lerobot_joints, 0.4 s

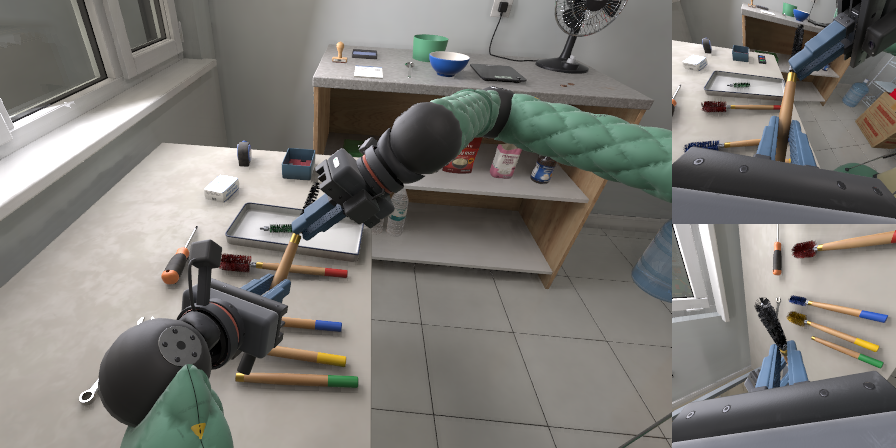R joints 86 46 -75 120 -127 77 -42, 798 -111 250, 71 18 -68, -60 -37 -71, 11. L joints 69 33 -63 91 -54 61 -57, 820 -35 199, -17 -91 -37, -98 19 0, 16. Torso joints 504. Camera 680 308 577, 14 -79 -59, -98 -20 4
{"right_j1.pos": 85.8, "right_j2.pos": 46.1, "right_j3.pos": -75.0, "right_j4.pos": 120.3, "right_j5.pos": -127.4, "right_j6.pos": 77.4, "right_j7.pos": -41.8, "right_grip.pos": 10, "left_j1.pos": 69.3, "left_j2.pos": 33.2, "left_j3.pos": -62.5, "left_j4.pos": 91.1, "left_j5.pos": -53.9, "left_j6.pos": 60.9, "left_j7.pos": -57.3, "left_grip.pos": 15, "t1.pos": 504.1}

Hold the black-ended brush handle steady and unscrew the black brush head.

{"right_j1.pos": 80.8, "right_j2.pos": 50.4, "right_j3.pos": -74.7, "right_j4.pos": 124.9, "right_j5.pos": -142.6, "right_j6.pos": 64.2, "right_j7.pos": -50.4, "right_grip.pos": 0, "left_j1.pos": 69.1, "left_j2.pos": 33.2, "left_j3.pos": -62.4, "left_j4.pos": 91.1, "left_j5.pos": -53.8, "left_j6.pos": 60.8, "left_j7.pos": -57.6, "left_grip.pos": 0, "t1.pos": 504.8}
